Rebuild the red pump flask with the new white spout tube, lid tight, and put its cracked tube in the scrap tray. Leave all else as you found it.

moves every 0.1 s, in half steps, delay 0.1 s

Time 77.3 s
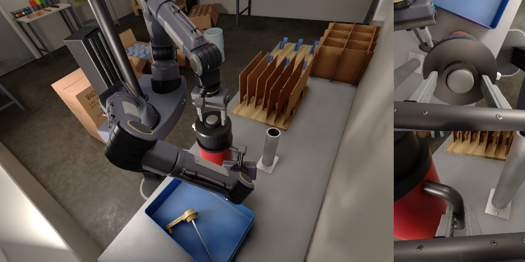C547 R521662359515557581598500482016e453577316 L498621372500600500405500530070e460534435

L498498502500410500500
L498498504498426500500
L498500504500450500500
L500500504500468500460
L500500502500484500460
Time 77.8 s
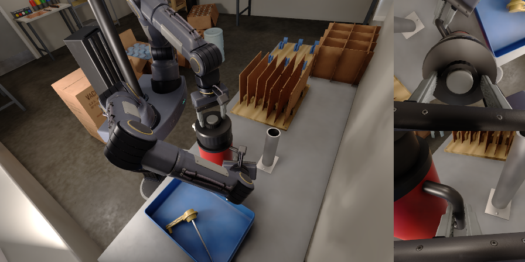C547 R521662359515557581598500482016e453577316 L498622372500600500407500464070e454536431

L498500502500492500460
L498500502500498500460
L500500504500500498490
L500500504500500498490
L500500504500500500490
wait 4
L500500502500526498500
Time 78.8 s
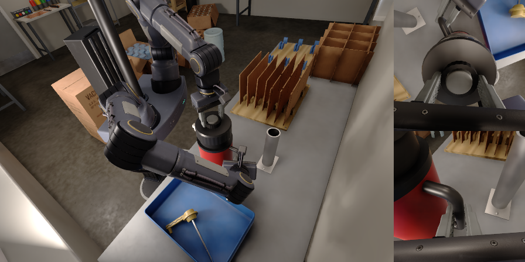C547 R521662359515557581598500482016e453577316 L498622372500600500409500459058e453536431

L500500502500554498500
L500500504500584500500
L500500504500602500500
L500500504500612500500
L500500504500610500500
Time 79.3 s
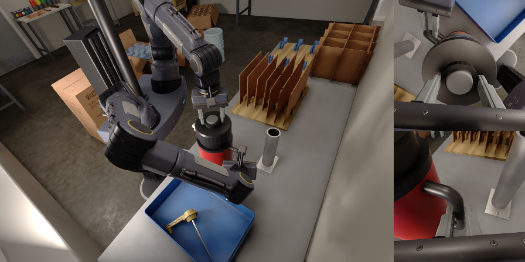C547 R521662359515557581598500482016e453577316 L498622372500600500401500514058e458535433

L500500504500610500500
L500500504500612500500
L500500504500614500500
L500500504500612500500
L498500504500612500500
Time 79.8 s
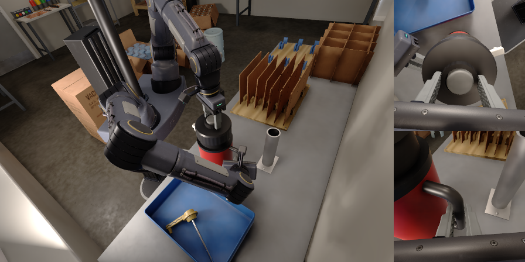C547 R521662359515557581598500482016e453577316 L498622372500600500462500593058e467534438

L498500504500612500500
L500500504500610500500
L500500504500610500500
L500500504500612500500
L498500504500612500500
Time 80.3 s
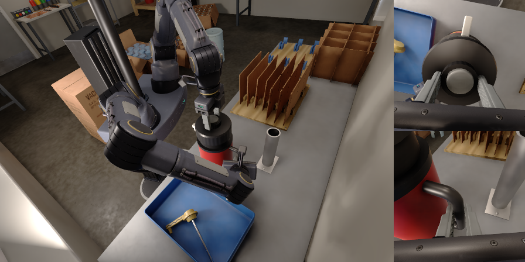C547 R521662359515557581598500482016e453577316 L498622372500600500568500574058e477535442

L498500504500614500500
L500500504502612500500
L500500504502612500500
L500500504500612500500
L500500504500614500500
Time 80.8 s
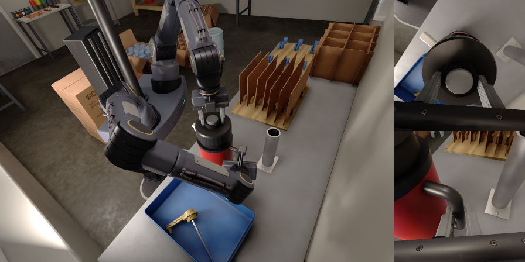C547 R521662359515557581598500482016e453577316 L498622372500600500598500478058e486538445

L500500504500612500500
L500500504500612500500
L498500504500614500500
L498500504500614500500
L500500504500612500500
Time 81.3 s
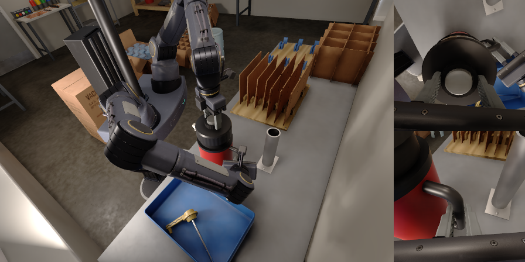C547 R521662359515557581598500482016e453577316 L498623372500600500530500405058e493542448

L500500504500612500500
L500500504500610500500
L500500504500596500500
L500500504500574500500
L498500502500558498500
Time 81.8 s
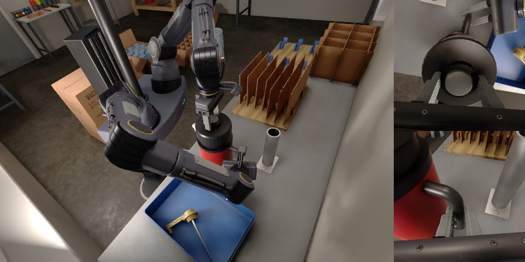C547 R521662359515557581598501482016e453577316 L498623372500600500440499420058e499546449

R498498502500500498500 L498500502500548498500
L500500502500538500500
L498500502500532500500
L498500502500522500500
L496500502500516500500
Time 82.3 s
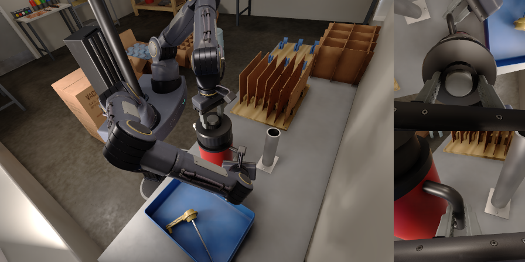C547 R521662359516557581598500481016e453577316 L499623372500600500416500446058e501548449

L496500502500512500500
L498500502500510500500
L498500502500508500500
L498500502500508500500
L498498502500510500500
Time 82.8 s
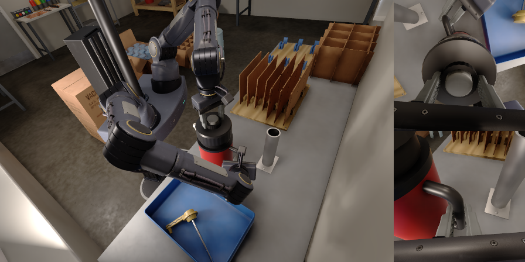C547 R521662359516557581598500481016e453577316 L499623372500600500413500451058e501548449

L498498502500508500500
L498498502500508500500
L498498504500508500500
L498498504500508500500
L498498502500510500500
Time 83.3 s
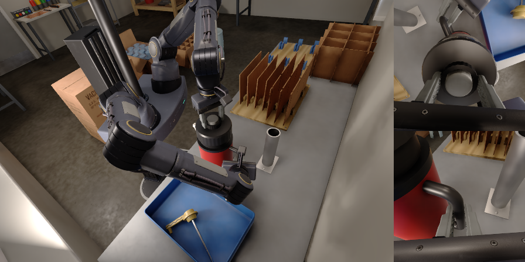C547 R521662359516557581598500481016e453577316 L498623372500600500410500457057e502549449

L498498502500516500500
R498498502500500500500 L498498504500498500500
L498498504
hold
hold
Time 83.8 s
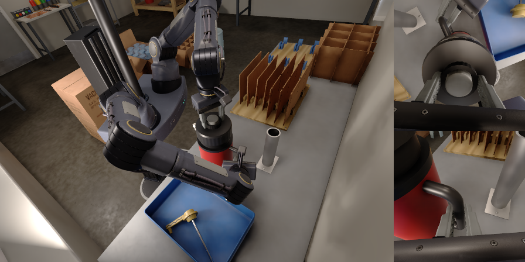C547 R521662359515557581598500481016e453577316 L499623372500600500409500458057e502549449

R498498502
L498498504500502500500
L498498504500510500500
R498498502500500500529 L498498504500516500523
hold
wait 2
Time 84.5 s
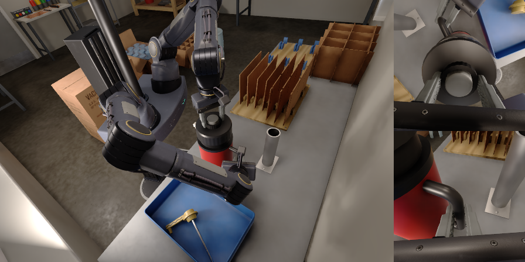C547 R521662358516557581598500481025e452577316 L499623372500600500407500463057e502549449

hold
L498498502500504500500
hold
hold
hold
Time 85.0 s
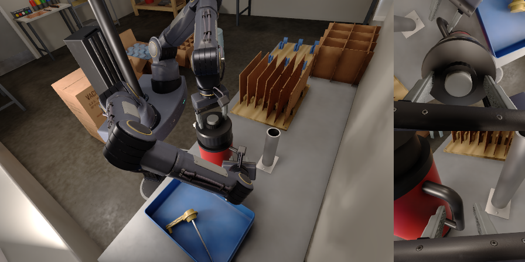C547 R521662359515557581598500481045e453577316 L498623372500600501406500466080e502549449

hold
R498496498 L498494502
R497488488 L498482502
R495480476 L498466502
R492472468 L498452502
R490468460 L498446508
R490462456 L501444516
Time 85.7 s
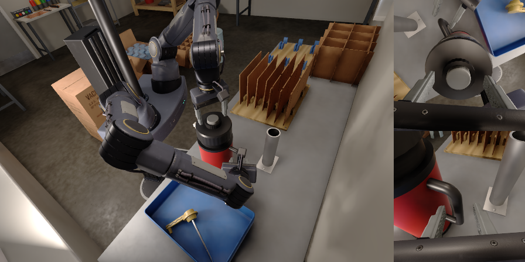C547 R520658353515557581598500481045e450575316 L498615372500600500406500465080e500546450

R490456456 L503446528
R492448456 L506450544
R492448462 L507458556
R492450468 L507466558
R493456476 L507476552
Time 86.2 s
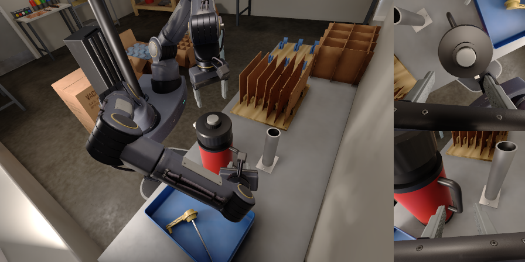C547 R518647342516557581598500481045e446570316 L500603380500600500406500465080e499540459

R495468484 L504484538
R498478492 L503488526
R498488498 L501494514
hold
hold
